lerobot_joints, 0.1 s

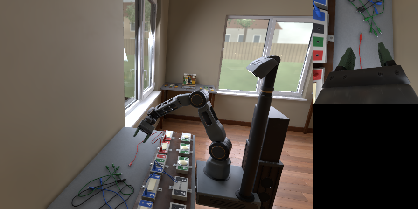R joints 19 23 101 58 68 21, 543 -8 135, 28 73 -62, 84 12 53, 61. Torso joints 403. Base. Camera 259 1029 677, 17 -94 -29, -98 -19 4
{"j1.pos": 18.6, "j2.pos": 22.8, "j3.pos": 101.3, "j4.pos": 57.7, "j5.pos": 67.8, "j6.pos": 21.2, "grip.pos": 65, "t1.pos": 403.3, "forward.pos": 0.0, "left.pos": 0.0, "turn_left.pos": 0.0}

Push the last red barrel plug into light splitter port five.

{"j1.pos": 16.6, "j2.pos": 31.4, "j3.pos": 95.6, "j4.pos": 60.4, "j5.pos": 72.8, "j6.pos": 34.8, "grip.pos": 65, "t1.pos": 403.3, "forward.pos": 0.0, "left.pos": 0.0, "turn_left.pos": 0.0}
